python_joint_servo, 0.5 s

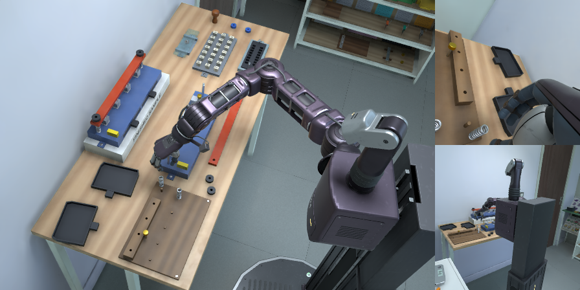R joints 85 53 -90 104 70 -52 26, 541 -150 108, 1 0 -100, 86 52 1, 25, tips 12 20 104, 20 58 105, 5 58 105, -9 34 56, -18 33 50. Torso joints 701. Base. Camera 381 614 1284, 1 -59 -80, -99 -13 8
arm.servo_j([1.476, 0.931, -1.575, 1.819, 1.220, -0.906, 0.448])
arm.gripper.move(0.025)
arm.move_thumb(0.012, 0.020, 0.104)
arm.move_index(0.020, 0.058, 0.105)
arm.move_middle(0.005, 0.058, 0.105)
arm.move_ring(-0.009, 0.034, 0.056)
arm.move_little(-0.018, 0.033, 0.050)
torso.move(0.701)
base.move(0.000, 0.000, 0.000)

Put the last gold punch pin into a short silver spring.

arm.servo_j([1.440, 0.584, -1.585, 1.706, 1.043, -0.971, 0.709])
arm.move_thumb(0.012, 0.021, 0.104)
arm.move_index(0.020, 0.059, 0.105)
arm.move_ring(-0.009, 0.033, 0.056)
torso.move(0.704)
